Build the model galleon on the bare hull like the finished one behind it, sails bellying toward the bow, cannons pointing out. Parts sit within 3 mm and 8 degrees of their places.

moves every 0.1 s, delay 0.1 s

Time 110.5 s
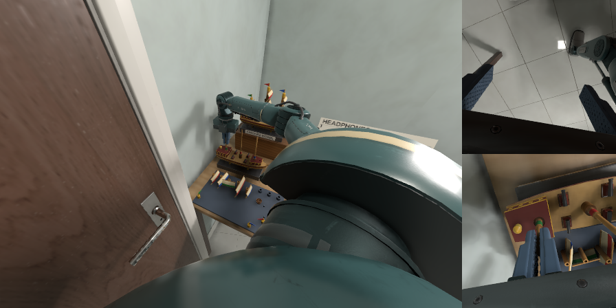C542 R497619408499600500591501459005e548559352 L424641160500600500566500575110e458538114 E451541

hold
R500500500
R500498501
R500491500
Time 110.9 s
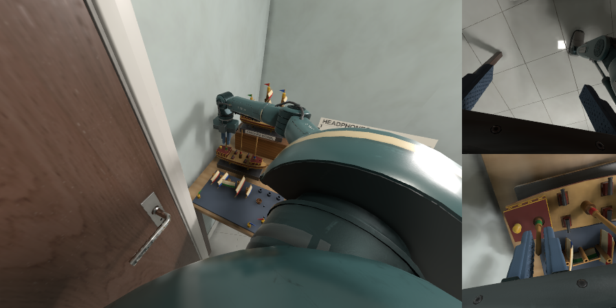C542 R497619408499600500591501458014e548559352 L424641160500600500566500575110e458538114 E451541

R500482500500501500500
R500471500500503501500
R500464498500508500500
R501464490500518500500
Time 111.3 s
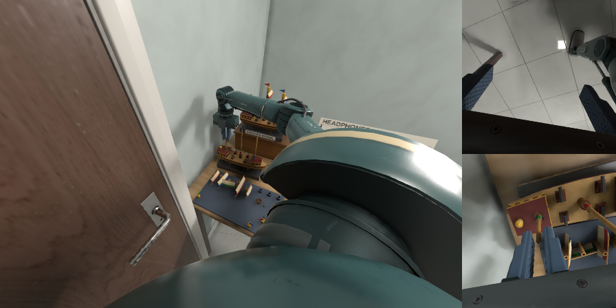C542 R498612408499600500590501456014e549556353 L424641160500600500566500575110e459538114 E451541

R502476482500527500500
R502502474500530501500
R502524468500530501522
R502532466500530500500
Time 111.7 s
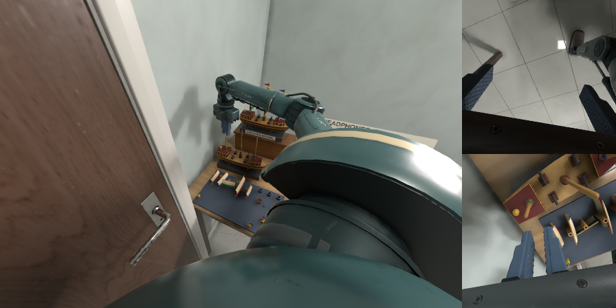C542 R498603401498600501569502427014e556554352 L424641161500600500566500575110e458538114 E451541

R502532467500530500500
R502533468500530500500
R502533468500530501500
R502533468500530501500
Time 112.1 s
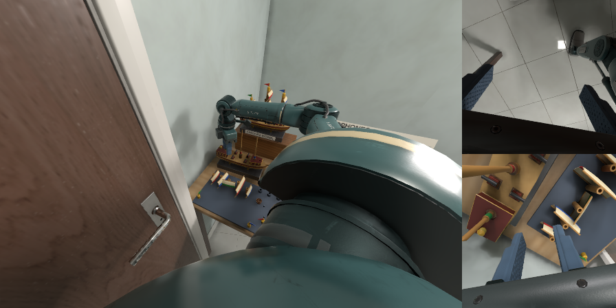C542 R499617386499600503530503405036e565556348 L424641161500600500566500575110e458538114 E451541

R502531469500530500500
R502532468500530500500
R502530472500526500500
R502524482500517500500
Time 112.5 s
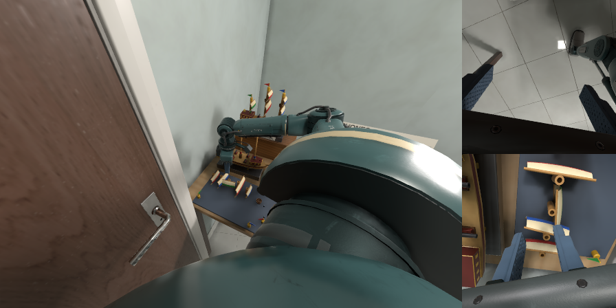C542 R499632372499600504484503401036e569558346 L424641160500600500566500575110e459538114 E451541

R500517492500508500500
R500509498
hold
hold
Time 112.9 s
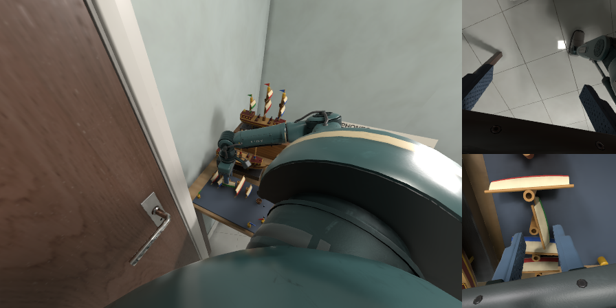C542 R500640367500600504468503405036e568561346 L424641160500600500566500575110e459538114 E451541

R501509500
R502519500499499500500
R501521499
R500517500500499500500
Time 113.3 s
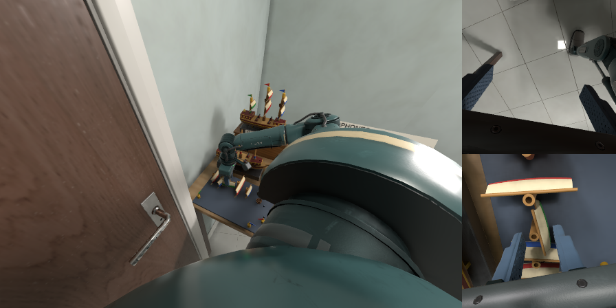C542 R500644367500600503469503405036e568563345 L424641160500600500566500575110e458538114 E451541

R500511500
R500506500
R500503500
hold
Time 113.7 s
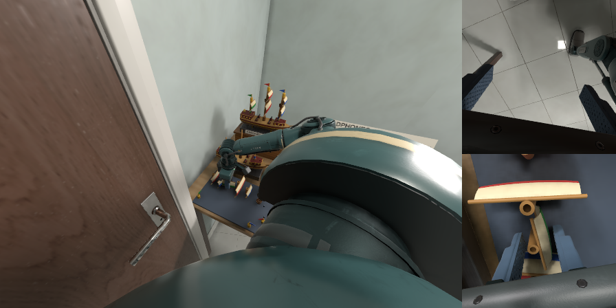C542 R500649367500600503470503405036e566565345 L424641160500600500566500575110e459538114 E451541

hold
R500500500500500500484
hold
hold
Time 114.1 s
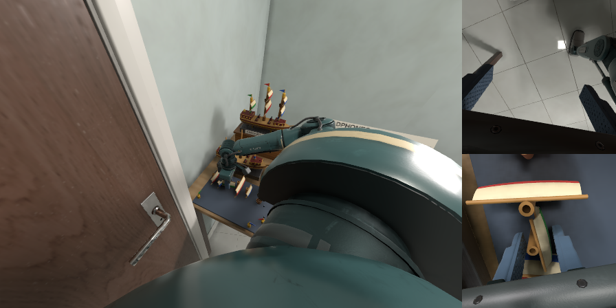C542 R500649367500600503470503405030e566565345 L424641160500600500566500575110e458538114 E451541

hold
hold
hold
R500500500500500500496
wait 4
R501500500500492500500
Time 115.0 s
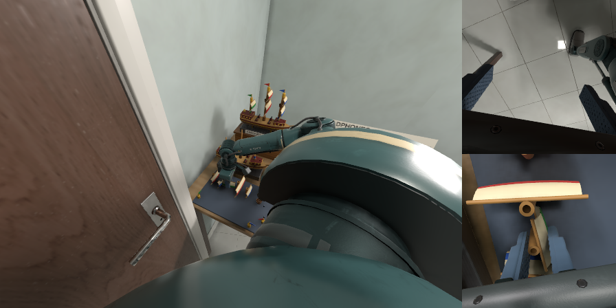C542 R500649367500600503470503405023e566565345 L424641160500600500566500575110e458538114 E451541

R501500500500484500500
R501499500500477500500
R502498500500471500500
R502497500500469500500
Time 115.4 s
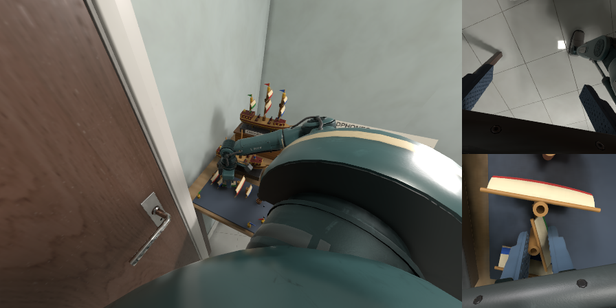C542 R501649367499600503497503400023e567564345 L424641160500600500566500575110e458538114 E451541

R501495500500471500500
R501490500500483500500
R501484500500493500500
R500474501500493500500
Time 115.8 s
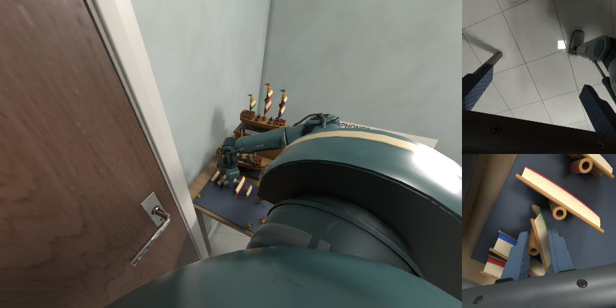C542 R501646367499600503531503405023e568562345 L424641160500600500566500575110e459538114 E451541

R499465502500489500500
R499459510500485499500
R498459519499483499500
R498463529499482500500
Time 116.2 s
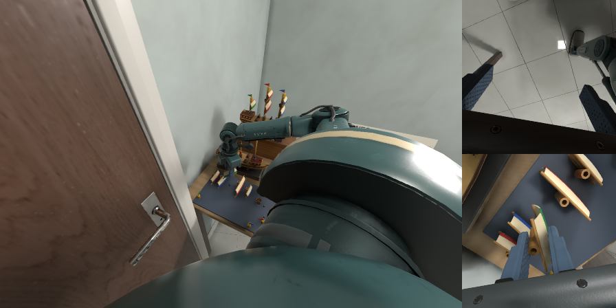C542 R501630370499600503548503413023e571557346 L424641161500600500566500575110e458538114 E451541

R497468535500482500500
R496470538500482499500
R497470539500481499500e481496509
R497470539500481500500
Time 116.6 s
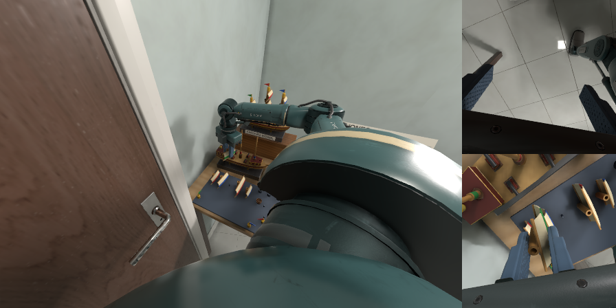C542 R500615385499600501571502429023e567555348 L424641160500600500566500575110e458538114 E451541

R497470538500482500500
R497471537500482499500
R497473535500483499500
R498487523501489500500
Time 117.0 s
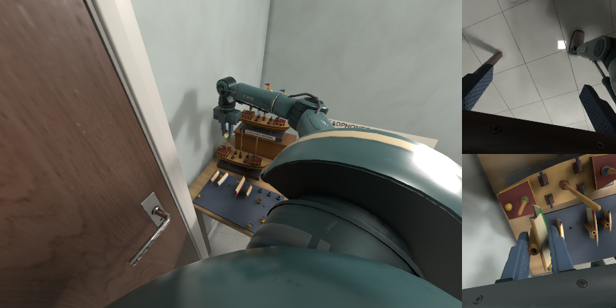C542 R499602402499600500587501451023e557553352 L424641160500600500566500575110e458538114 E451541

R499501512501494500500
R500505505
hold
hold
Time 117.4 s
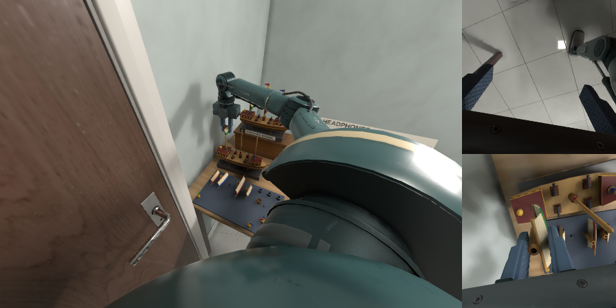C542 R499601407499600500591501459023e551553353 L424641160500600500566500575110e458538114 E451541

hold
hold
R501502501
R501504502499501499500
R500505501
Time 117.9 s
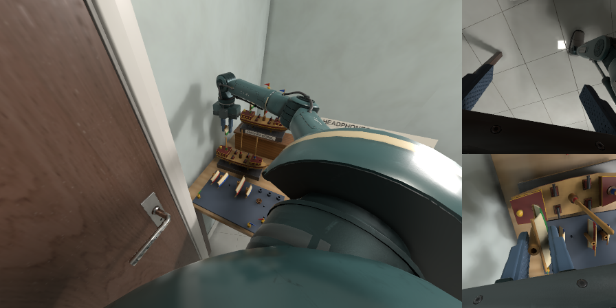C542 R499601407499600500591501458023e551553353 L424641160500600500566500575110e458538114 E451541

R499505500
R500505499
R500505500
R500506500
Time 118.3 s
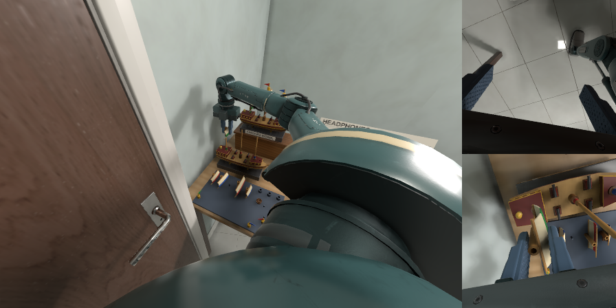C542 R499604407500600500591500458023e550553353 L424641160500600500566500575110e458538114 E451541

R500506500
R500505500
R500505500
R500505500
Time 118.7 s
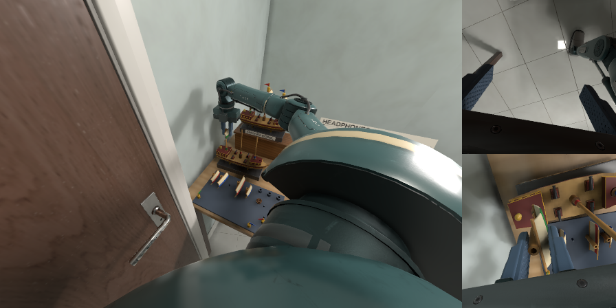C542 R499606407500600500591500458023e550554353 L424641160500600500566500575110e458538114 E451541

R500505500
hold
hold
R500500500
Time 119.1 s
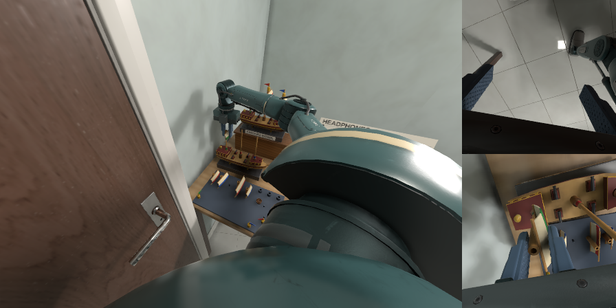C542 R499608407500600500591500458023e550555353 L424641160500600500566500575110e458538114 E451541

hold
R500501500
R500507500
R500514500
R500519500
R500520500
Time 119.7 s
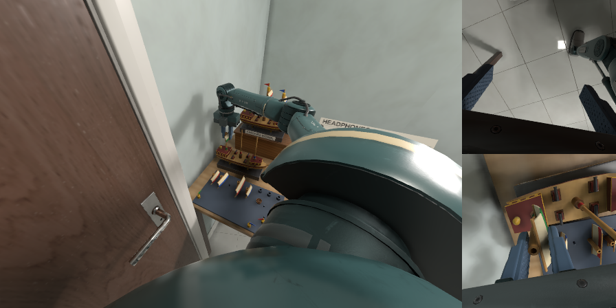C542 R499612407500600500591500458023e550556353 L424641160500600500566500575110e458538114 E451541

R500519500
R500515500
R500510499
R499505500501500500510
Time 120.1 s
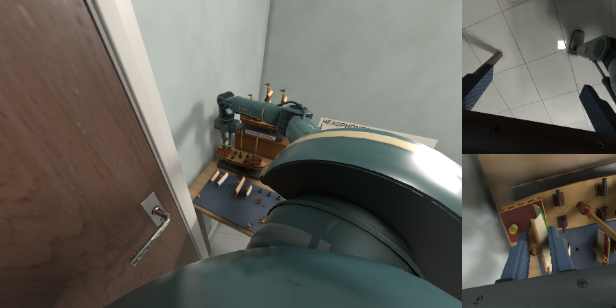C542 R499620407500600500591500458023e549559352 L424641160500600500566500575110e459538114 E451541

R500502500500500500508
hold
hold
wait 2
R500493500
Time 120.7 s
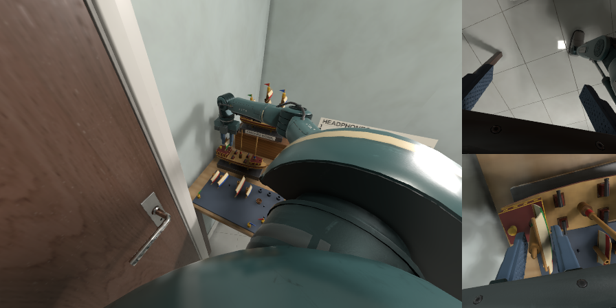C542 R499620407500600500591500458031e549559352 L424641160500600500566500575110e458538114 E451541

R500484500
R500472500501500500500
R501465498502500500500
R505469487506501498500
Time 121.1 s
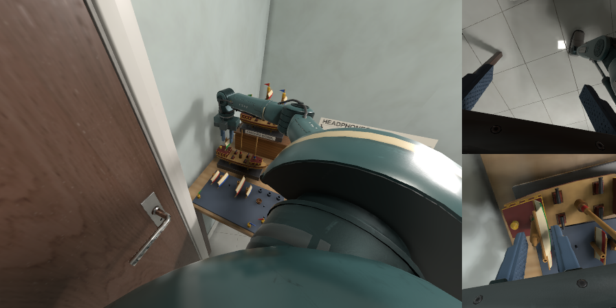C542 R499614407500600500591500458031e550557352 L424641160500600500566500575110e458538114 E451541

R508481475510501496500
R511499466512501495500
R513514460512501495505
R513520459511501496500
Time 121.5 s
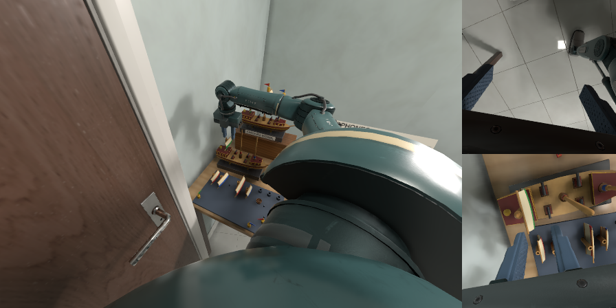C542 R502605398505599514590502457031e562553350 L424641160500600500566500575110e458538114 E451541

R512520458511501496500
R512520458512501495500
R512520459512501495500
R512520460511502495500
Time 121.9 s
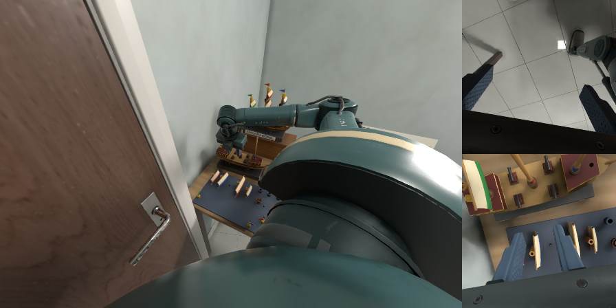C542 R507614379513594533590503456036e573551345 L424641160500600500566500575110e458538114 E451541

R511522462511502495500
R508530474512501495500
R505538486511501495500
R502533495507501497500
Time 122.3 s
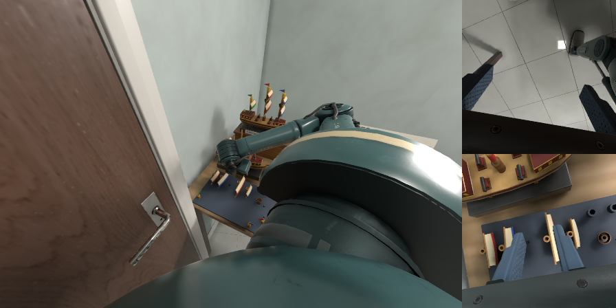C542 R512625364520585549589505454036e572556345 L424641161500600500566500575110e458538114 E451541

R501522499503501499500
R500512500
hold
hold
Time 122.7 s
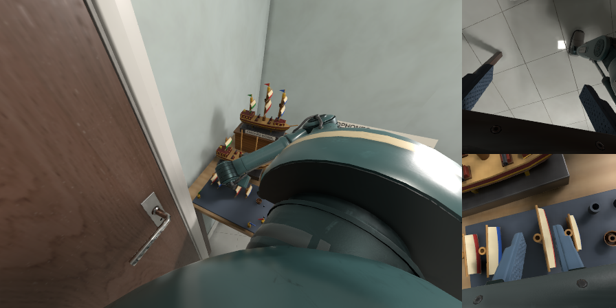C542 R513636362524581554588506453036e568563345 L424641160500600500566500575110e458538114 E451541

hold
R500507500
R500515500500499500500
R500518500
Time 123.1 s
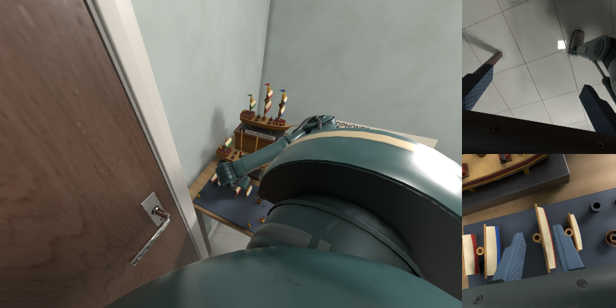C542 R513638363524581554588505453036e568563345 L424641160500600500566500575110e458538114 E451541

R500517500
R500515499
R500512499
R500508500
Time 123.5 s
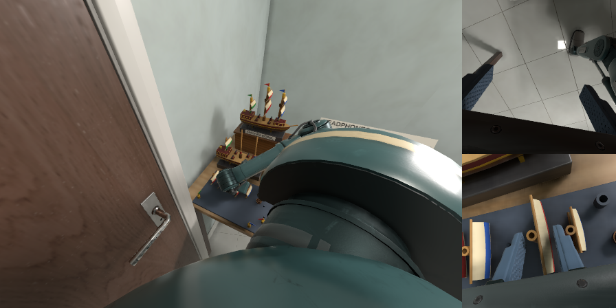C542 R512645362523581554589505454036e566567345 L424641160500600500566500575110e458538114 E451541

R500504501
R500502500
hold
hold
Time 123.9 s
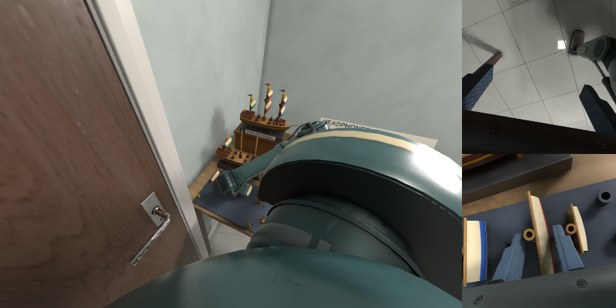C542 R513647363523581554589505454036e565568345 L424641160500600500566500575110e458538114 E451541

R499500500500500500484
hold
hold
hold
hold
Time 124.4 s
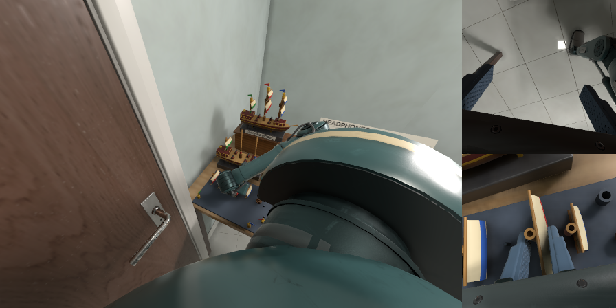C542 R512647363523581554589505454023e565568345 L424641160500600500566500575110e458538114 E451541

hold
R500492500500500500496
R500483500
R501470500500500499500
R501460500
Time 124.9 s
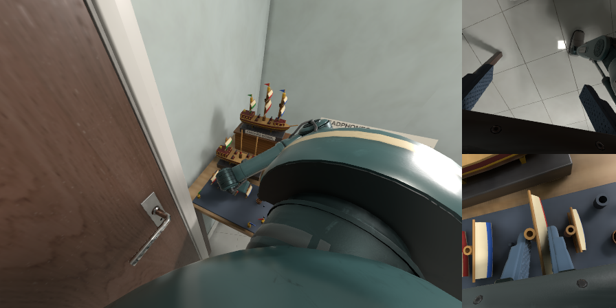C542 R512642362523581554589505454023e566566345 L424641160500600500566500575110e458538114 E451541

R500453500500499499500
R500449500
R501448501
R501448504500499499500
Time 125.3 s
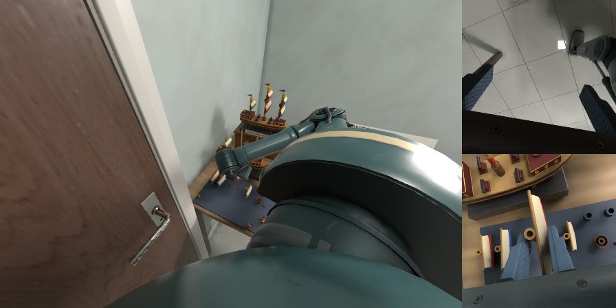C542 R513620362523581554589505455023e571558345 L424641160500600500566500575110e458538114 E451541

R501451512
R502455521500499499500
R503461531
R504467539500499499500
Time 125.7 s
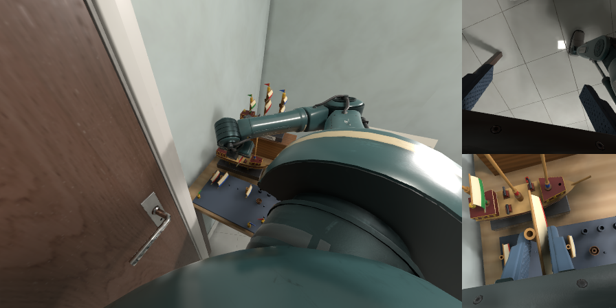C542 R514599369523580555590503457023e575550344 L424641160500600500566500575110e459538114 E451541

R505472544500499499500
R505475546
R505477546500499499500
R504480542
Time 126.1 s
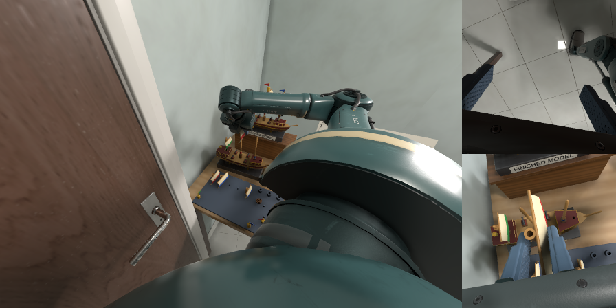C542 R516586388524581554590502457023e577546344 L424641160500600500566500575110e458538114 E451541

R502490529
R501502515
R501505505
hold
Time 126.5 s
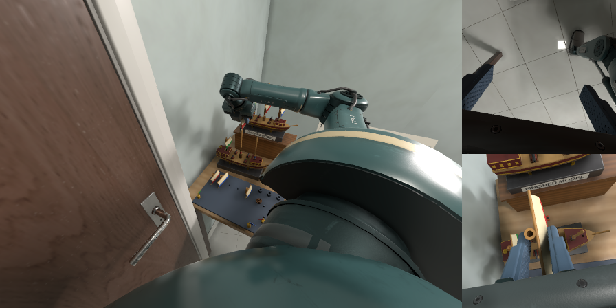C542 R517583399524581554591501458023e575547345 L424641160500600500566500575110e459538114 E451541

hold
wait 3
R499500500
hold
R499500500
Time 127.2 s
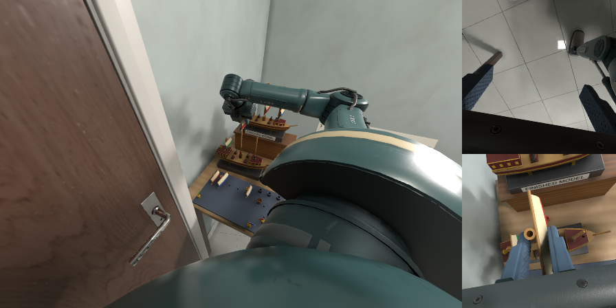C542 R517584399524580554591501458023e575547345 L424641160500600500566500575110e458538114 E451541

hold
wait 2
R500502499500499500500
R500504499
R500505500
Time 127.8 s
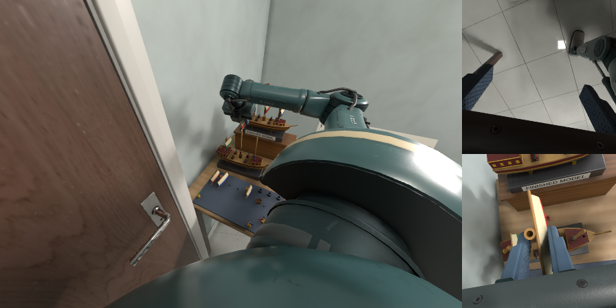C542 R517584399523580555591501459023e575547345 L424641160500600500566500575110e459538114 E451541

R500505500
R500505500499500500500
R500505500
R500505500
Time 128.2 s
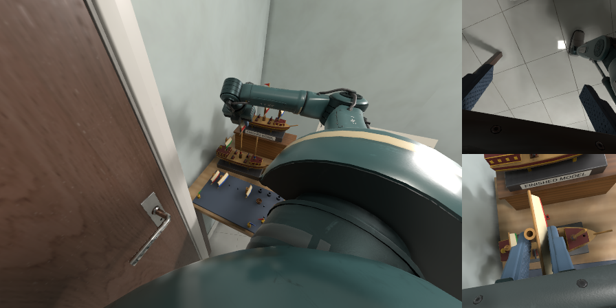C542 R517586399524581554591501459023e575547345 L424641160500600500566500575110e458538114 E451541

R500505500
R500505500
R500505500
hold
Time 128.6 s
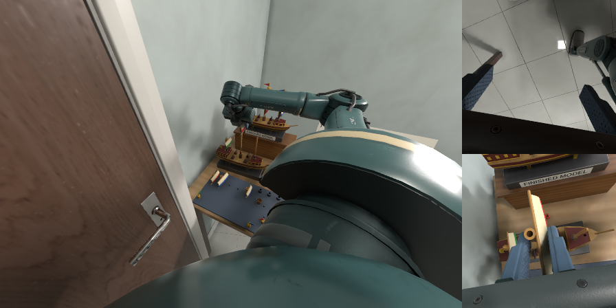C542 R517589399524581554591501459023e575547345 L424641160500600500566500575110e458538114 E451541

hold
hold
R500508500
R500516500
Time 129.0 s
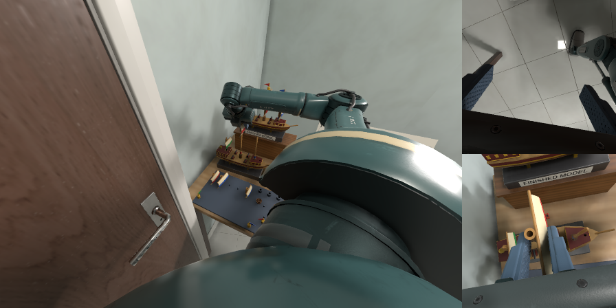C542 R517590399523581554591501459023e575548345 L424641160500600500566500575110e458538114 E451541

R500520500
R500521499e499499501
R500522500e498500501
R500522500
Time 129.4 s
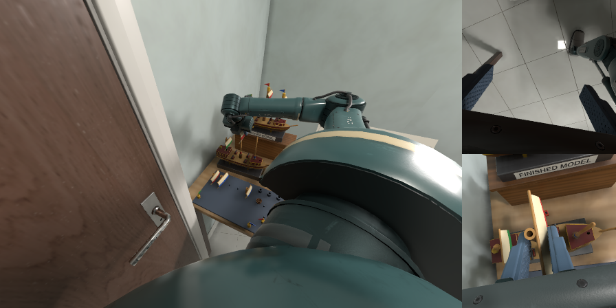C542 R517599399524581554591501459023e574548345 L424641160500600500566500575110e458538114 E451541

R500523499
R500522500
R500522500
R500522500
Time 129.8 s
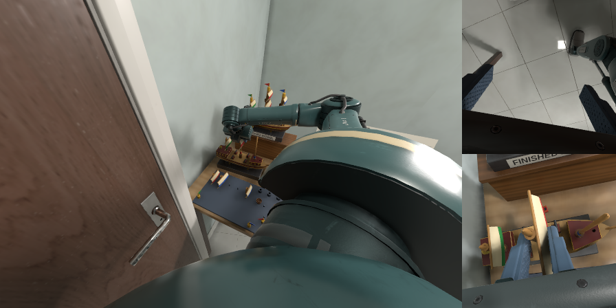C542 R517609399524581554591501459023e574550345 L424641160500600500566500575110e459538114 E451541

R500521500
R500517500
R500511500
R500505500500500500510
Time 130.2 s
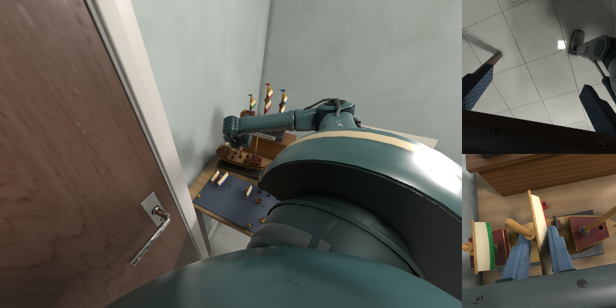C542 R517617399524581554591501459023e572552346 L424641160500600500566500575110e459538114 E451541

R500502500500500500508
hold
hold
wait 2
R500492499
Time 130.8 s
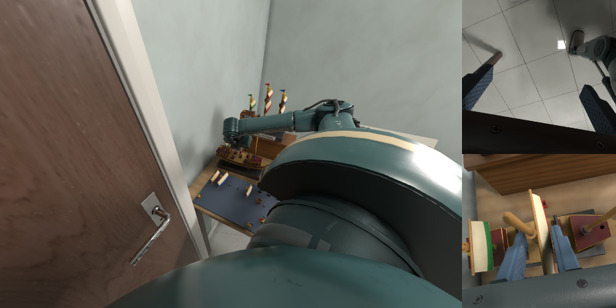C542 R517618399524581554591501459031e572553346 L424641160500600500566500575110e459538114 E451541

R500483499
R500470500
R500460501
R500454500
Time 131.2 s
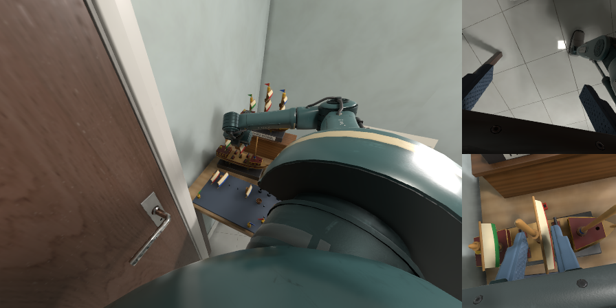C542 R517610399523581554591501459031e573551345 L424641160500600500566500575110e459538114 E451541

R499455498
R491479490498502501500
R482507481496503502500
R477527476495504503500
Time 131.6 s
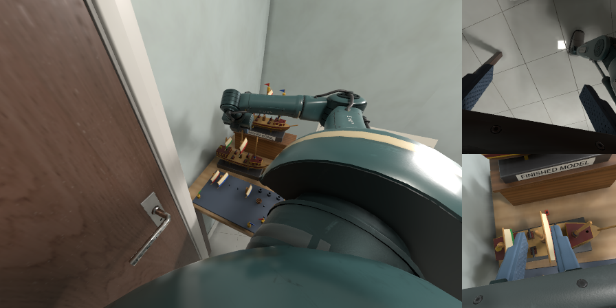C541 R515594397523582553591501458031e574548345 L424641161500600500566500575110e458538114 E451541

R476537474495504503505
R476540474495504504500
R476540474495504504500
R477539474495504504500
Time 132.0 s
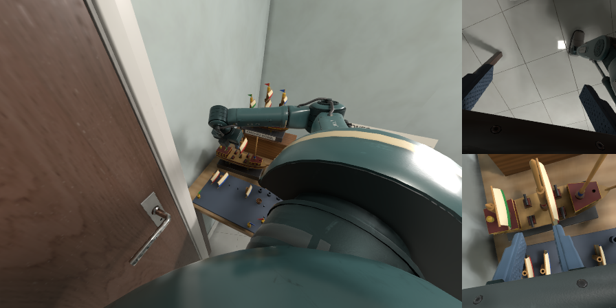C542 R505609386522587545588503452036e566554348 L424641160500600500566500575110e459538114 E451541

R477540474495504504500
R480542477495504504500
R484540483496504504500
R491533490497503503500
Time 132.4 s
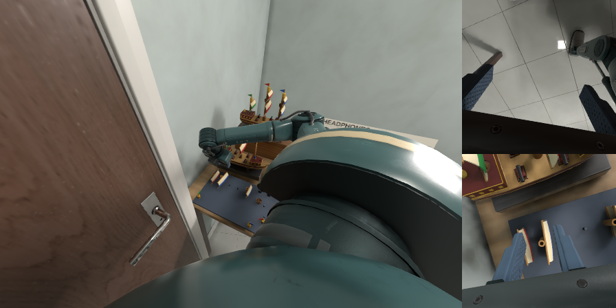C542 R495627375519591537584504447036e558564349 L424641160500600500566500575110e459538114 E451541

R497524496
R500513499
hold
hold
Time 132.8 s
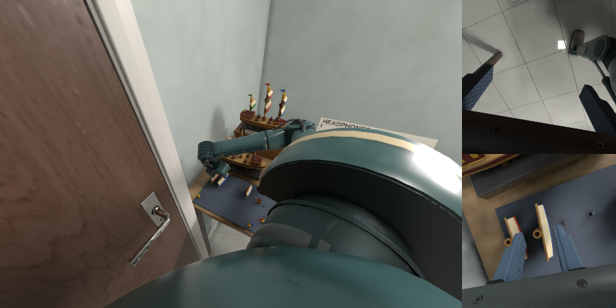C542 R492638372518592534583505444036e555568348 L424641160500600500566500575110e459538114 E451541

hold
hold
hold
R500499501
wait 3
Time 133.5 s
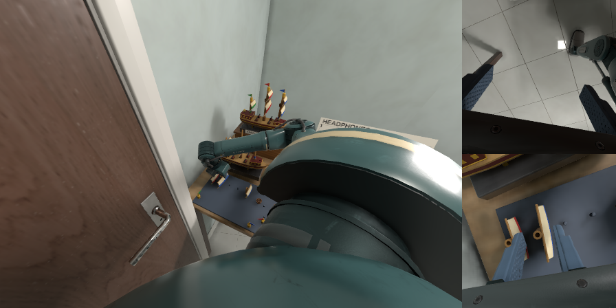C542 R492638373518592534583505444036e555568348 L424641160500600500566500575110e459538114 E451541

R500507500501500501500
R500514500
R501516500501501501500
R500515500
